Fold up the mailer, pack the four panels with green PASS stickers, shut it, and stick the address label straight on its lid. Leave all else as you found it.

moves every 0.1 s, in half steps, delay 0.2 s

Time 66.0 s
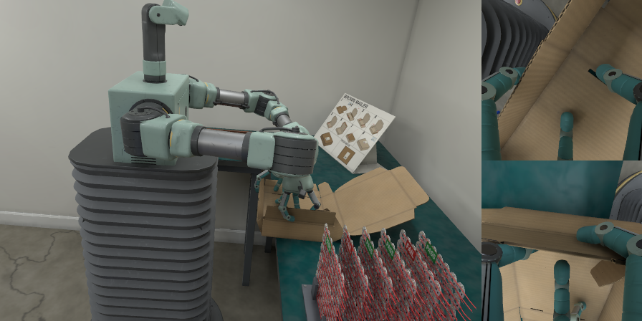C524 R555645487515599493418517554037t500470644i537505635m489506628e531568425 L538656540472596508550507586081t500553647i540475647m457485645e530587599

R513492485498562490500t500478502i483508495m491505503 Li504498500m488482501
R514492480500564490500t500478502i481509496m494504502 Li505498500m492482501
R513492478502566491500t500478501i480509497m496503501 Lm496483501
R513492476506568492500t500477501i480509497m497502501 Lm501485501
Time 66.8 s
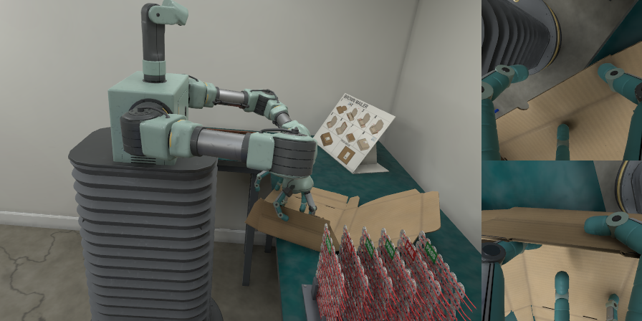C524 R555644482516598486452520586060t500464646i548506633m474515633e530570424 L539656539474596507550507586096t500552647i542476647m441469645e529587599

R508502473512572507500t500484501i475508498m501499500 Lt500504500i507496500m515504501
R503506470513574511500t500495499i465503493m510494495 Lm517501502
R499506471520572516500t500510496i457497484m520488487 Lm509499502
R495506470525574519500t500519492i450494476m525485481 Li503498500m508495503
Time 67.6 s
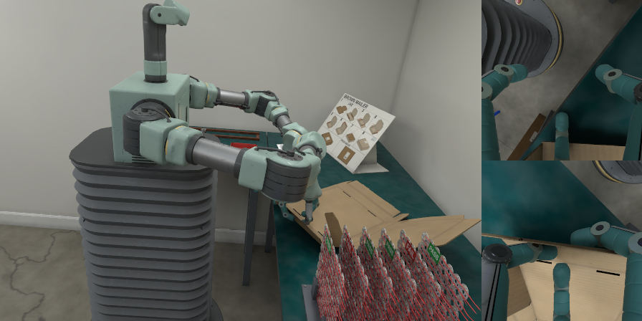C524 R557645478504600503492497600016t500487635i530500629m495503621e525579412 L538657540472596508550508586084t500553646i546474646m462477647e529587599

R489514488542522513500t500464511i491513500m486508507 Lm492493501
R491514488533518511500t500463510i492513500m491505503e462540460 Lm490492500
R492512492521516511500t500465509i492513500m494504502 Lm489492500
Rt500465509i492512500m495503501 Lm488492500
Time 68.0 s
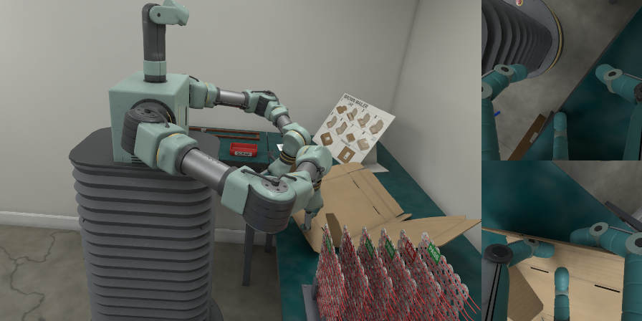C524 R556645477504596528496472596035t500481638i532502632m479512632e516588401 L538657539472595509550507586084t500553646i546474646m462475647e530587599

Rt500465509i492512500m496502501 Lm488494500
R492518494t500465508i491512500 Lm488495500
Rm498501501 Lm488495500
R492518492501510514500t500468508i492508500 L498504499m487496500
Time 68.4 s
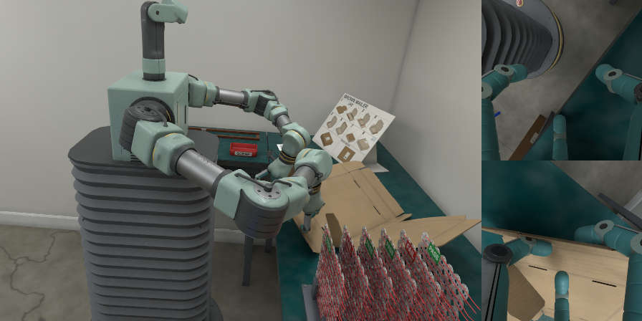C524 R556645477506595532497468595043t500478639i536504632m474515633e515588399 L538657540471595509551507586087t500553647i546474646m458472646e530587598

R490518492503504512500t500473507 L496496499502502500500m486496500
R489518490506498509500t500485501m500500499 L492488500501500496500m485496500
R488516491509488502500t500493494i492513502 L484472504497500488500
R488512491509478496500t500496493i489510500m501499499 L473460508495498481500m492499500
R489506496505470488500t500499496i486504498m505497498 L461452517493498471500m505503500
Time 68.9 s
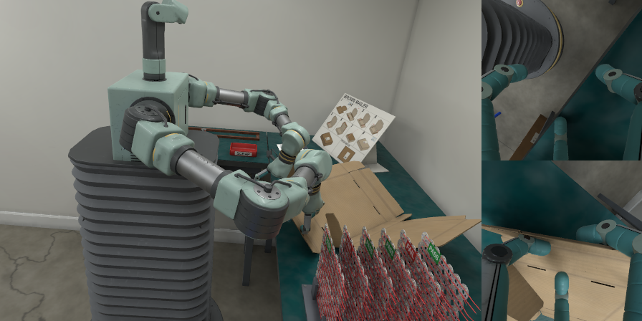C524 R556646477505594534493467594045t500477636i536506633m473515633e514589398 L537656540473596509551507586095t500553647i546474646m447470647e529586600

R491500506502466483500t500503498i484497495m509495497 L453458528491496463500m509504500
R493500512497466478500t500501500i490497497m506497498 L455466537490496459500m509504500
R493502516494464477500t500502501 L464470539492496459500
R494504518492464475500i497499499 L472474537494498465500m503501500
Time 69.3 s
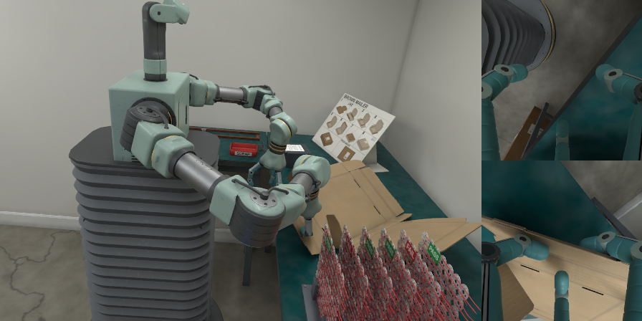C524 R554647477507593537472466590034t500477630i524513632m479512631e512590396 L531649543491599504550501586092t500553647i546474646m450472647e524583611

R493508516492464473500i499499499m499501501 L477476532495498470500
R491512514487468472500t500500502 L481482525497498478500
R487518513483470471500i499500500 L488486517498498484500
R485522514477472473500m499500501 L492492508500500492500
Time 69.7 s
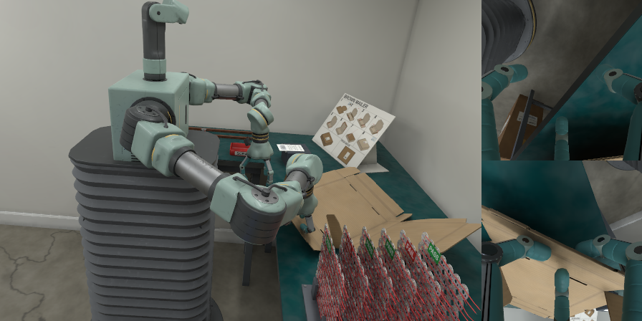C524 R554648480514593535449477583031t500478631i522512632m480512631e513589397 L527645549512599499548495587090t500553647i546474646m454473647e518581620

R484526512475474473500t500495501i503502501m496502501
R486528510474478475500i502501501m497501501 L498498500
R487526507475484479500t500493501i504502501m496502501
R486518503480490486500t500496500
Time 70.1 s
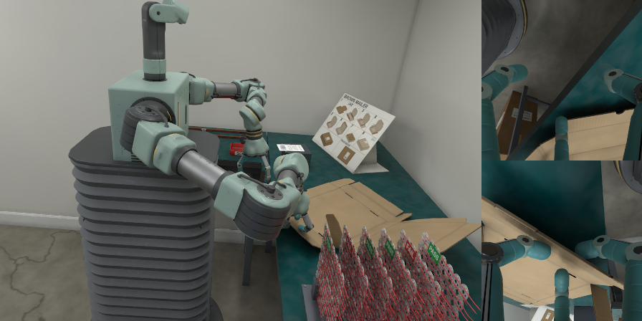C524 R552653482524594525433497574035t500475632i523513632m478513632e516589401 L526643551517598499548492587090t500553647i546474646m454473647e517581621

R490506500490496492500
hold
Rm499501500
hold
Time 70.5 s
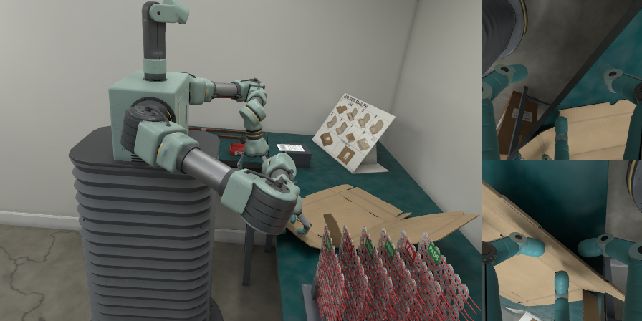C524 R550656482530594517429511570042t500471633i525515633m475514633e518589404 L527644551517599499548492587090t500553647i546474646m454473647e517581621

hold
R500498500
hold
R500498500
R500498500
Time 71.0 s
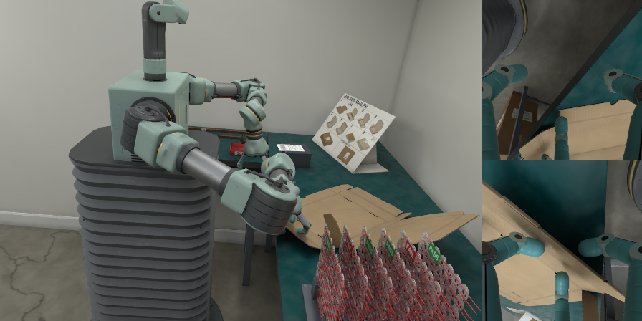C524 R551656482531594517429511570043t500470633i525515633m474515633e518589404 L527643551517599499548492587090t500553647i546474646m454473647e517581621

hold
R495498497
R486496491497500497500
R478490487495500497500
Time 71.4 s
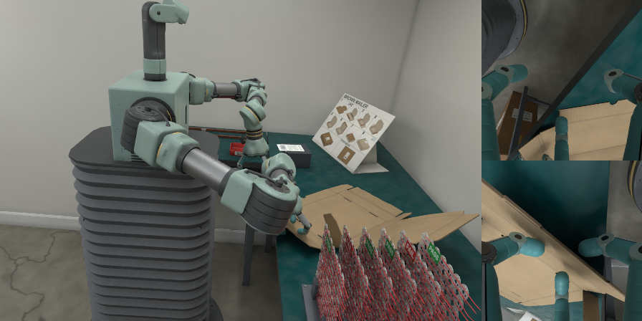C524 R551656482531594517429510570044t500470633i525515633m474515633e518589404 L527643551517599499548492587090t500553647i546474646m454473647e517581621

R475478483
R482462486497504503500 L498498500
R492448492498510509500
R500448502497514515500
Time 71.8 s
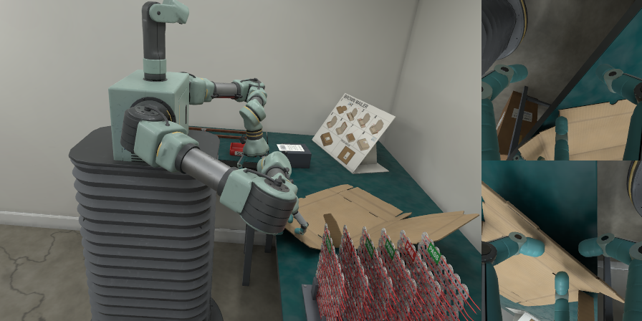C524 R547653479532594515430513570044t500470633i525515633m474515633e518587402 L527643551517599499548492587090t500553647i546474646m454473647e517581621

R504456507496516517500
R502472508497512513500
R501484504497506507500
hold
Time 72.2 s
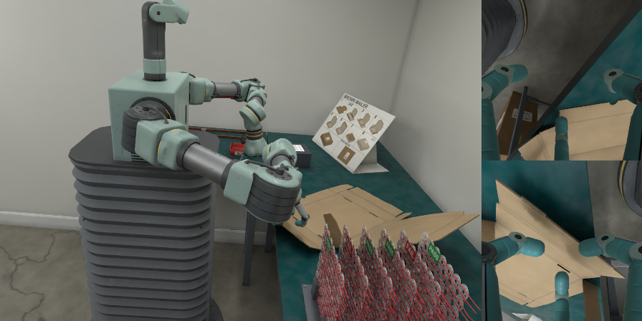C524 R548646480524596510435508575044t500470633i526515633m474515633e520581405 L527644551517599499548492587090t500553647i546474646m454473647e517581621

hold
hold
hold
R498498500
hold
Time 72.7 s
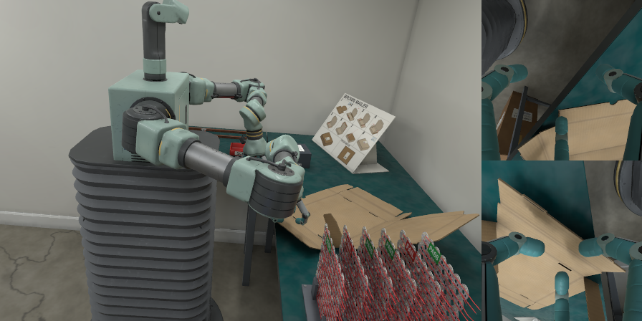C524 R548645480523597510435508576044t500470633i526515633m474515633e521581406 L527644551517599499548492587090t500553647i546474646m454473647e517581621

R496498499
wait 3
R506496492494496499500t500497501i504502502m496502502 L518498490500506500500
R515494486485490499500t500493507i511506512m489506512 L542498478498512500500
R527490477475484500500t500488512m489506512 L575500460495524503500
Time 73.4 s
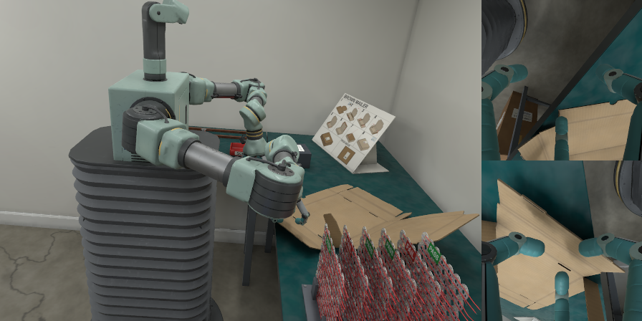C524 R548645480523597509435508575045t500470633i526515633m473516633e521580406 L527644551517599499548492587090t500553647i546474646m454473647e517581621

R534490469469478501500i507504509 L593500449491532504500
R541488466464474502500m498501503 L598500444489540505500
R547492462462474505500 L589500444489542505500
R550496461463474507500 L576500447489544505500
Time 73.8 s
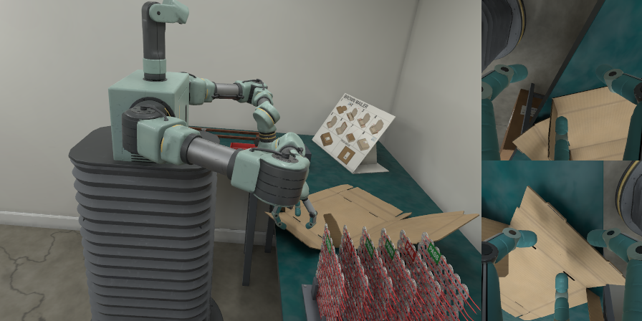C524 R554644474522597496426520565069t500458645i537521645m462522645e524574410 L542644542514599492563497578090t500553647i546474646m454473647e521581616

R556502458465474506500t500499500 L565500452486544503500
R559510455471476507500 L557498456486544501500
R558520458477480506500 L549498455486544501500
R551532463484486504500 L540502453485544499500
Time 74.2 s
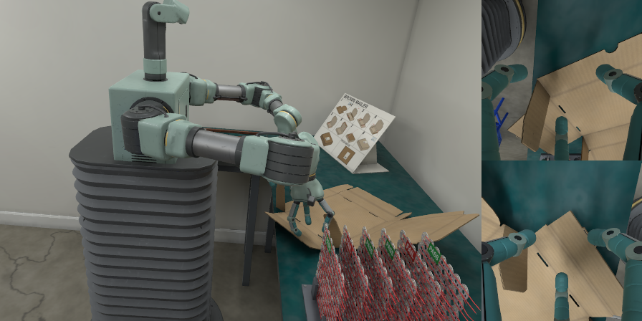C524 R563644467520596478416528547070t500457645i537521646m463522645e527567417 L554644533507598482581505558090t500553647i546474646m454473647e525582609

R543540471488490503500 L529508448485544499500
R528542479494494501500 L520514444484542500500
R516534490 L510518440483542498500
R505528497 L499526445485540497500
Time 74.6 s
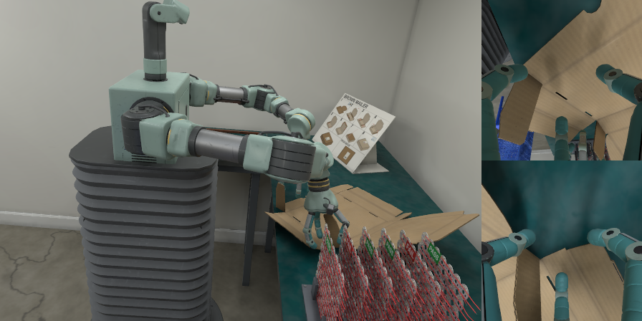C524 R572651461519594472412529538070t500457645i537521646m463522645e529570420 L561646524501596472594509534090t500553647i546474646m454473647e528584603

R502522500 L488530449489536496500
R500518502 L483534461491526498500
R498512500 L479532472495518497500
L482524484
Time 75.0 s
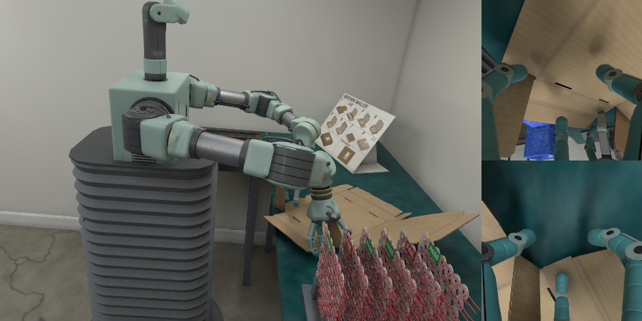C524 R573656460519594472412529538069t500457645i537521646m464521645e529573420 L560651515495594466599510512090t500553647i546474646m454473647e530589597

R500502498498498500500 L481516490
R501502498498490500500m497501501 L474506488500494498500
R504502499498482500500 L463502482500486498500
R506502499500474498500m496501501 L450500473500480498500
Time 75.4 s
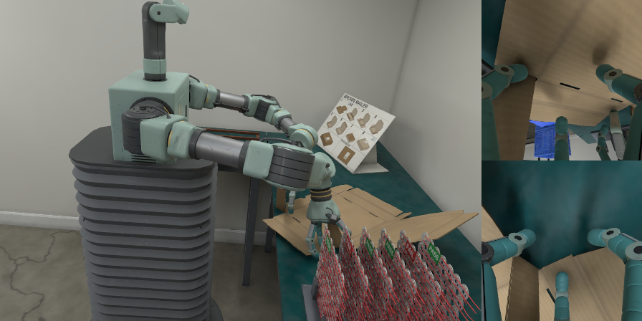C524 R573656461520594473411529536068t500457645i537521646m465521645e529574420 L557655512494593465599509508090t500553647i546474646m454473647e529592596

R508500500500468498500 L443500466502474500500
R508500500500464500500m494502502 L441500460502472500500
R509500502498464500500m493503502 L443498460502472500500i501497500
R509500504498464500500m493504502 L449498459500472498500
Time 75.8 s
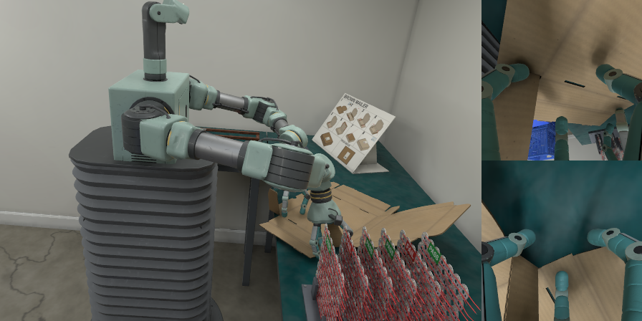C524 R575656461525594477407529520067t500457645i537521646m466519645e528573418 L548655507500594465597508522089t500553647i545475646m454473647e529595595

R509500504500464498500m492505502e499494496 L451498458500472498500i501497501
R509500504500464500500m491505502e496496493 L456500455501472498500e512510454
R507500504500464500500m491505502 L458500452502472500500i501497501
R506502507500464500500 L461500450502472500500
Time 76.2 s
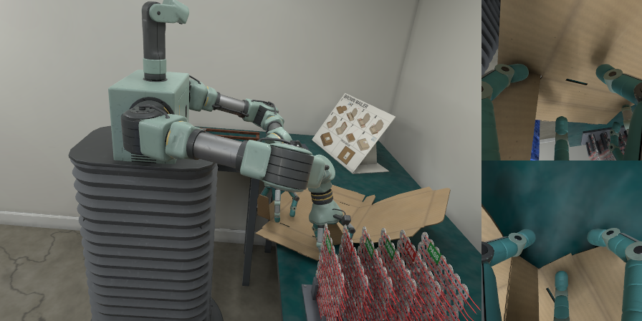C524 R577656461529594482405530500068t500457645i537521646m465519645e527572416 L540655500507594466592507538089t500553647i545475647m454473647e530597589

R506502507500464500500m491506501 L465498449500472500500i501496500
R506502509500464500500m490506501 L469498448502472500500
R506502509500464500500 L471498447502472500500
R505502511500462498500m489505501 L475498446502472500500
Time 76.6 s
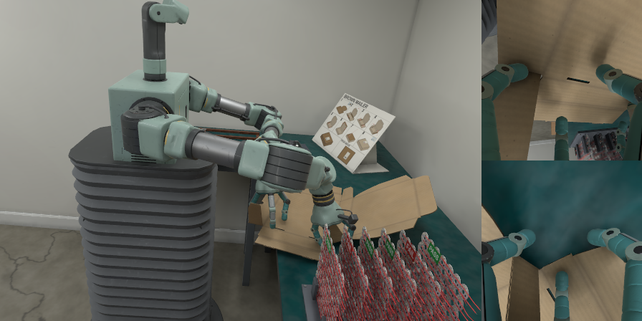C524 R579656462532594489407529479068t500457645i537521646m465521645e526572414 L534655491513594469585506553090t500553647i546473647m454473647e532599579

R504502509500464498500 L477498448500472498500
R502502510500470498500 L483498455500476498500
R502504508500478500500m490504502 L488498466500482498500i499499500
R499504506498486500500 L493498481500490500500
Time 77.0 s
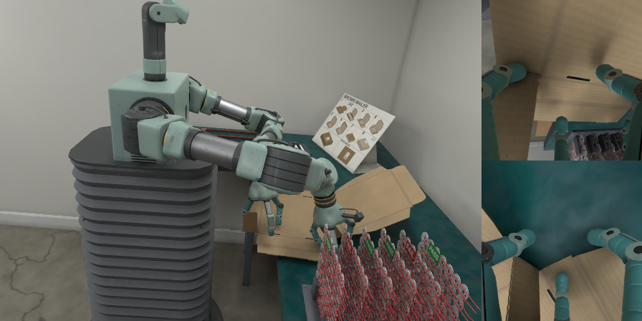C524 R580656464534594496413530460070t500457645i537521646m463521645e525572412 L530655482518594472575505566091t500553647i547472647m454473647e533600566

Rm491505502
Li498499500
hold
hold
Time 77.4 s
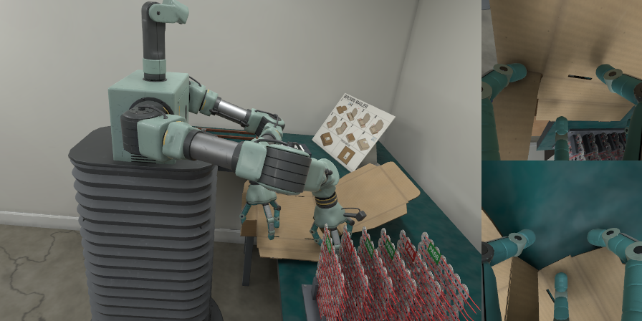C524 R581656464534594498416529454070t500457645i537521646m463521645e525572412 L529655479519594473572505569091t500553647i547473647m454473647e533601563

Rm491506501
Li498499499
L500500502
Li497499499
Rm491506502 Li498500500
hold
Rm491507502 L499498502
hold
R494502501 L499496504i498501501
R489494498502500501500 L499492515502498500500
R485482497503500505500 L497484531504494501500
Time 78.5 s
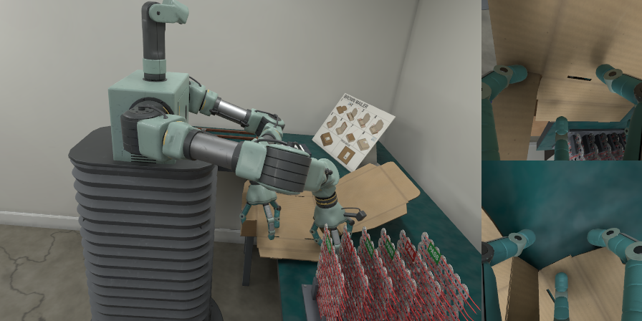C524 R581656464534594498416529454070t500457645i537521646m463521646e525571412 L529656479519594473572505569090t500553647i545473646m454473647e533601563

R472466494506502509500m492507501 L495476557508490500500i501500500
R457452494509504512500m497504500 L490470580511486502500
R426454491512510516500m504497499 L488470604513482501500
R396468494513514520500m507495498 L481472620515480501500i501500500
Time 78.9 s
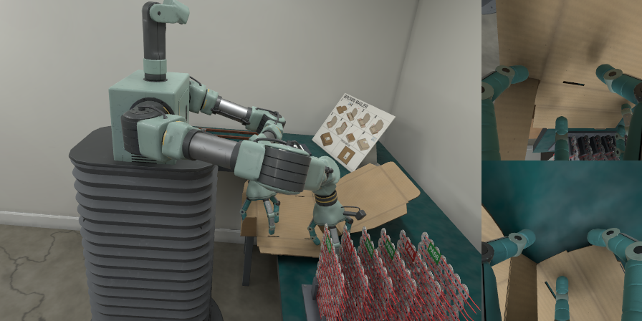C524 R577652463529596501414527456076t500457645i537521646m455528647e523569409 L529652487520595478568503573089t500553647i545473647m454473647e534597568

R376482505511520520500m507495499e472486459 L477478627515478501500
R373488518509526519500e481494474 L473484630515478501500
R385494544507532521500m502498500e503504503 L469494629512476499500
R406500570506536523500e524516533 L466504627512476499500
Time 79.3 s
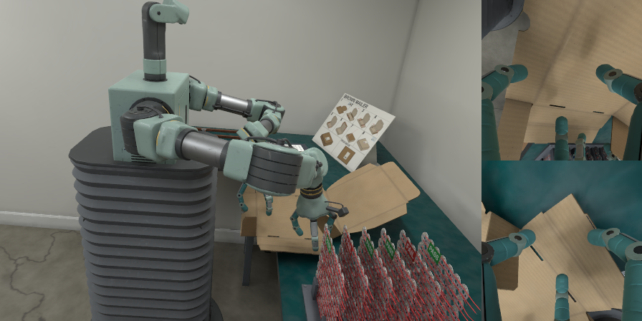C524 R557647464519598506408520467071t500457645i537521646m462523646e518566401 L526649509522597488558497581090t500553647i545473647m454473647e534592583

R435506600504538524500e551520574 L465516613510478498500e475494578
R464512617499536521500 L469522594508482498500
R493522625496532517500 L477516561506488499500
R512534620493528512500 L486510534
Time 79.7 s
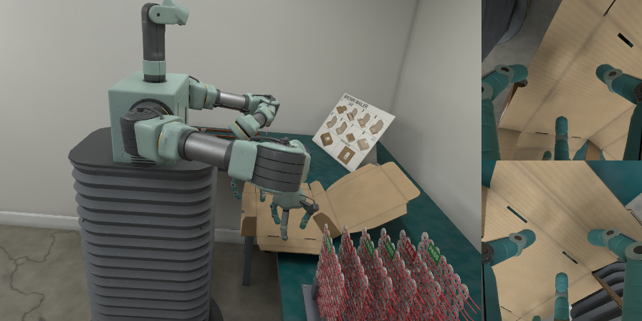C524 R544648479507600505401508489070t500457645i537521646m462522646e524569410 L521651530524597497547491588090t500553647i545473647m454473647e530590597

R519538598494520508500
R521530573495512503500
R514518540
hold
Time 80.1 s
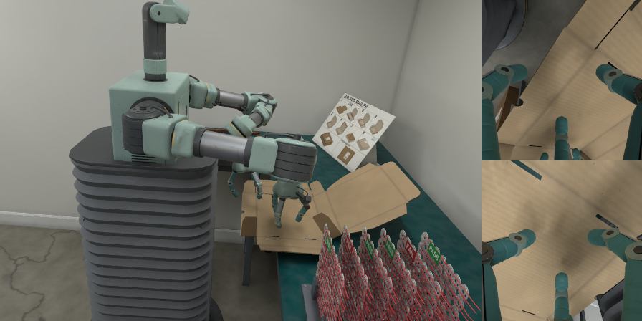C524 R547655497501600500400501503070t500457645i537521646m462522646e533574431 L519652534524597499544490589090t500553647i545473647m454473647e528591600

hold
hold
L498498499
hold
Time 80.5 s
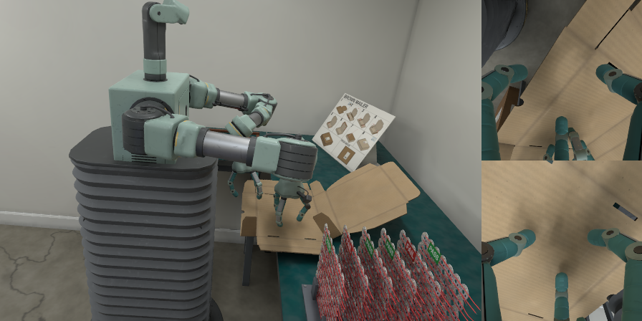C524 R548656499501600500400501504070t500457645i537521646m462522646e533575434 L519652534524597499545490589090t500553647i545473647m454473647e528590600

hold
R500496498 L495498497
hold
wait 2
R498508499 L498508500
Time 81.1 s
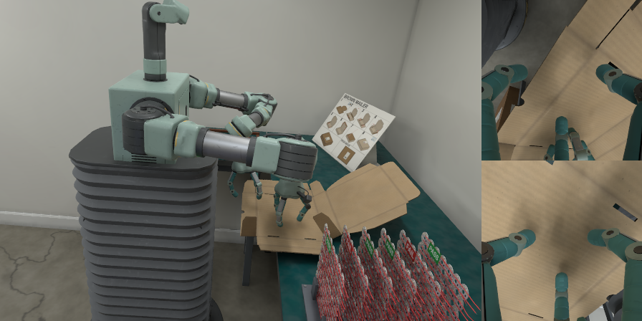C524 R548656499501600500400501503070t500457645i537521646m462522646e533575433 L519652534524597499545490589090t500553647i545473647m454473647e529591599

R496518499 L500516500500500498500
R496524499 L500530500e495514503
R496520501500500498500 L502538500499500496500e500502498
R498516499 L508538500e499498496
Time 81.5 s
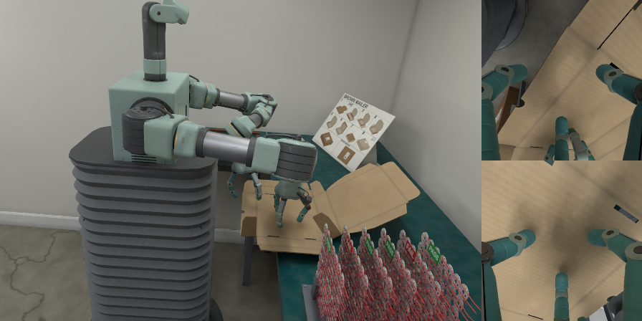C524 R548658499501600500400501504070t500457645i537521646m462522646e533577434 L519654534525597499544490589090t500553647i545473647m454473647e528592599

R498516499 L515530501e498498500
L522518499e497498505
R498518499i500501500 L526508498e497496507
L528500497500500500500e498496509
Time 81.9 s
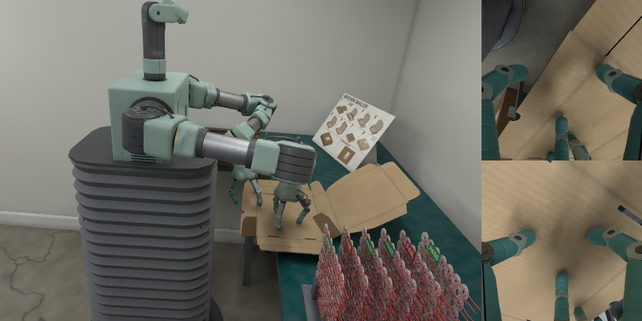C524 R548659499502600500400502503070t500457645i538521645m463522645e533578434 L521660534526597499544489589090t500553646i545473647m454473647e528592599

Ri499501501m500500501 L527498500
R499516496 L523494501
L518486500
L516478500498496500500
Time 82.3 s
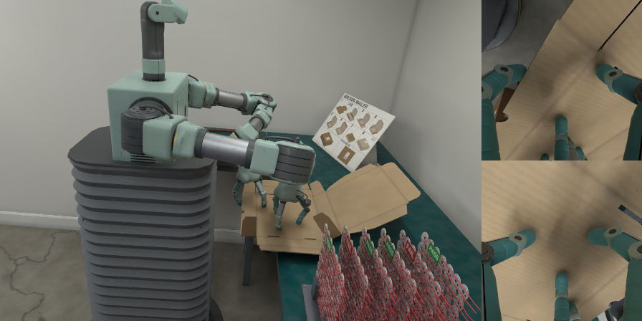C524 R548659499501600500400501503070t500457645i538521644m463521644e533578434 L525660534526596500544488589092t500553646i548472647m454473646e528591600

Ri498501502m499500502 L515472501498494499500i494504500
L515468503496488499500i491505500
Ri497501502 L518466506496484501500i489506500
R497516497i497502502m499500502 L527464508496478507500i488506500
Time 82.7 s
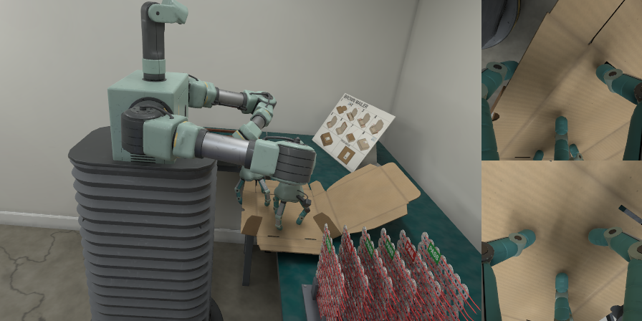C524 R548659499501600500400501503070t500457645i538521645m463521645e533578434 L527658534526597499542489590095t500553646i553470646m454473646e528589601

L533466511495474514500i487506500
L535472510496472519500i487506501
Ri498502502 L535480508499472521500
L526484506501480522500i488505500
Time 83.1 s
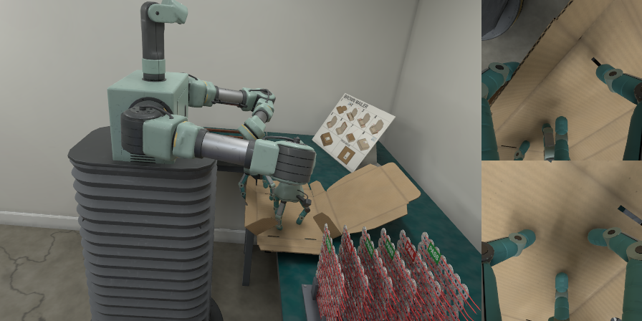C524 R548659499501600500400501503070t500457645i538521645m463522645e533578434 L531652535521598500531494595092t500553646i549472646m454473646e527587605

L517488504502486524500i487505500
Ri498502502 L513488501503490530500
Rm500502502 L509488502504490536500i488504499
L510490500506490542500
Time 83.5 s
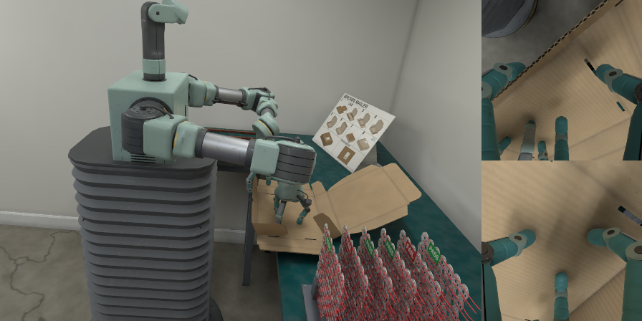C524 R548659499501600500400501503070t500457645i537521646m462520645e533578434 L534651537507600503520496598090t500553646i547474647m454473646e527586605

L509498502506490542500i489503499
Rm500503501 L510508500507490537500
L508516500505492530500
Ri498502501 L506520501505496519500i492502498
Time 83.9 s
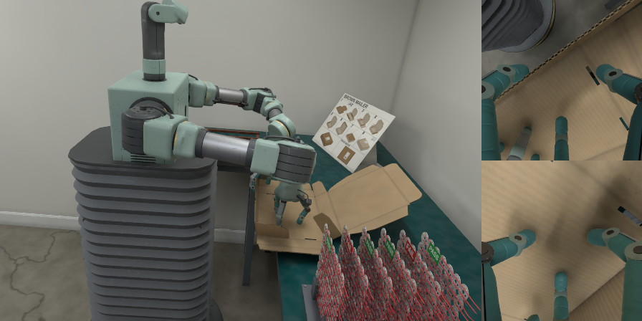C524 R548659499501600500400501503070t500457645i537521646m462520646e533578434 L535651538483598506515496599088t500553646i544475647m454473646e529586601

L504522501
L502522500i492501499
Rm500504500 L504516499i493500499
Ri499503500 L502512500500498500500i492500500
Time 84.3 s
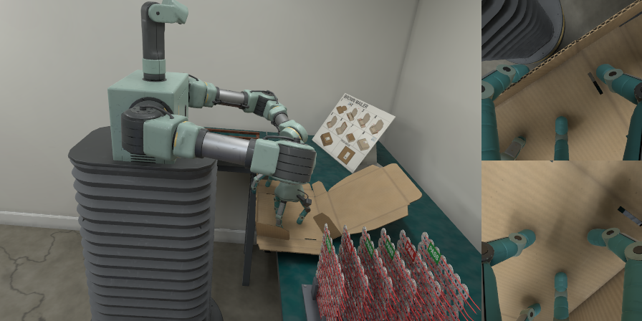C524 R548659499501600500400501504070t500457645i537521646m462520646e533578434 L535655538472595509514495599088t500553646i544475646m455473646e529588599

Li492499500m498499501
Rm501504501
Li491499500m496499502
Lm495499502
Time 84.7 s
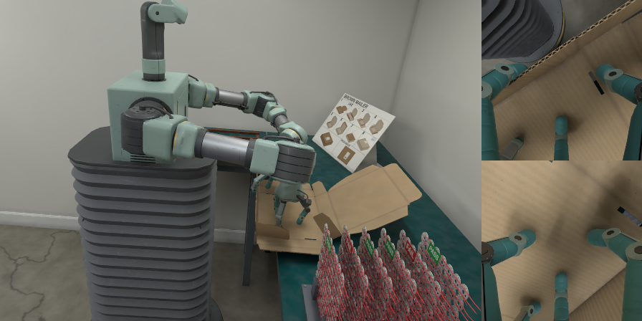C524 R548659499502600500400502504070t500457645i537521645m462522645e533578434 L536656538473596507513496599088t500553646i546475646m457474645e529589599

R495512497500502498500 Li491499500
R495494495500506498500i499503502 Li491498500m494498502
R495472495501514498500m501501502 Lm493498502
R495446489503526495500
R498426482505536495500i501499500m500498500 L498510500m491498502
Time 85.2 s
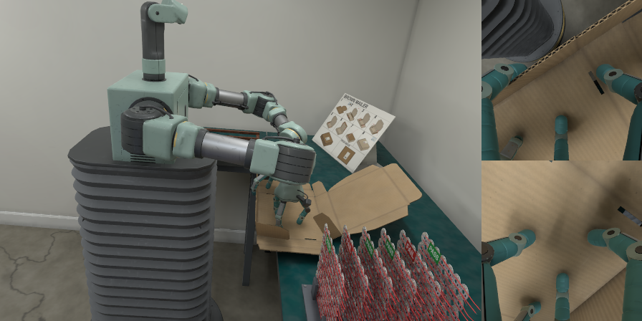C524 R548659499502600500400502505071t500457645i536523646m463524646e533577433 L536656538473596507514497599088t500553646i546475646m457474646e529589599

R493432469505542495500i501498499m500498499 Li490498500
R487446456505546495500i501498499m500498499 L498510500m490497502
R479460439505546497500
R476466425505544497500 Lm489497501
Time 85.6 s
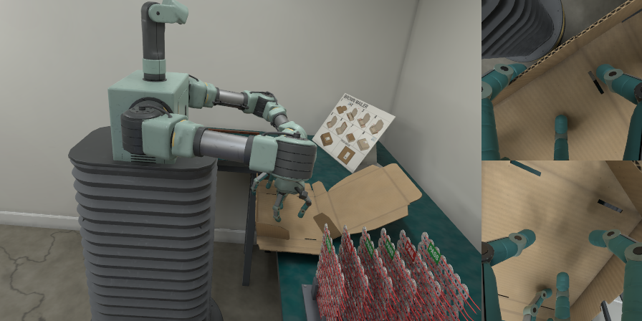C524 R547648495505600502404504526070t500457645i537522646m463522646e531572426 L536656538473596507514497599088t500553646i546474646m457474646e529589599

R465470405504538499500 Li491498500
R457480397502528500500 Lm488497501
R464504416500518502500 Lm487496501
R478532452
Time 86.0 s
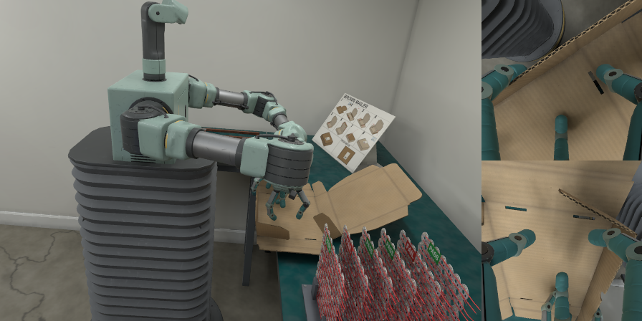C524 R542642482508600503414505550070t500457645i537522646m463522646e524570410 L536655538474596507514497599088t500553646i546474647m457474647e529589599

R501546494 Lm487496501
R518544523500498502500 Lm486495500
R530526550500494502500
R533512570499490504500e539506571 Li492497500
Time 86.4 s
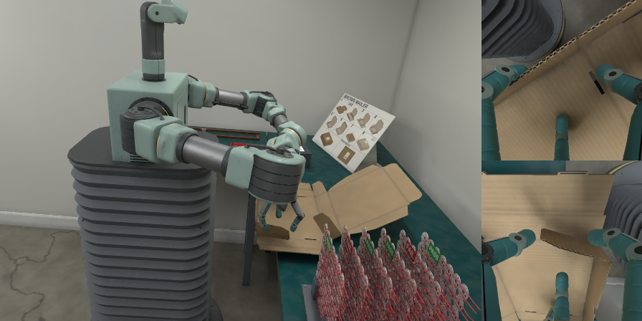C524 R539647474507600503417504555070t500457645i537522646m463522646e521574406 L535655538474596507514497599087t500553646i545474647m456475647e529589599

R519500588499484504500e546494590 Li493498500m485494500
R498498595499480506500e542496591 Lm484494500e505502486
R468502590500476508500
R451500579501476512500
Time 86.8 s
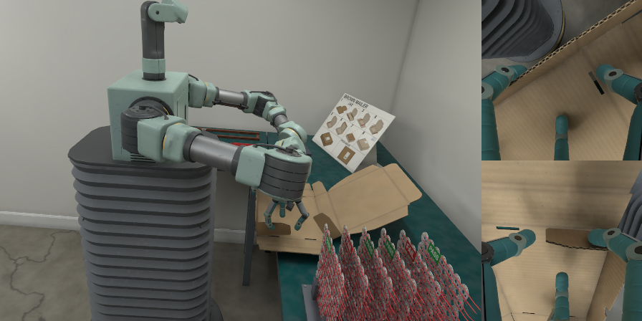C524 R544649486504600503413502549070t500457645i538522646m463522646e529575419 L535655538473596507514497599088t500553646i545473647m457474646e529589599

R451504555500482510500 Lm483494500
R464506531501488506500
R482502510
Li494500499m482494500
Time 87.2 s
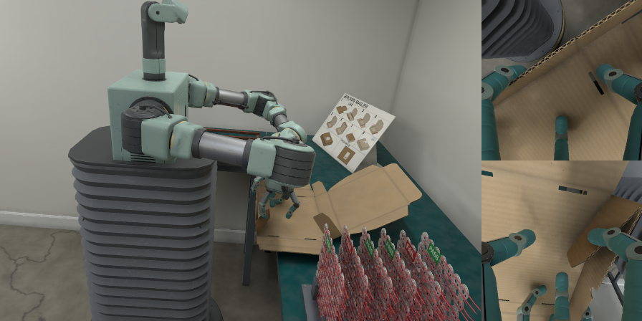C524 R536650499498600503407497538070t500457645i538521646m463522646e532576429 L535655538473596507514497599089t500553646i545472647m456474646e529588599

hold
Ri499501500 Lm481493500
Li494500500
hold
Li494501500m480493500
hold
